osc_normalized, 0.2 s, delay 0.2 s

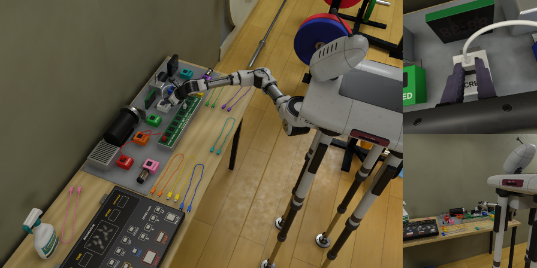R 941 -70 910, 71 0 -71, 0 -100 0, 17. Base. Camera 209 1309 2415, 23 -62 -75, -92 -39 4

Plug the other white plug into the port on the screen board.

[0.000, 0.000, 0.000, 0.000, 0.000, 0.000, 0.51, 0.000, 0.000, 0.000]
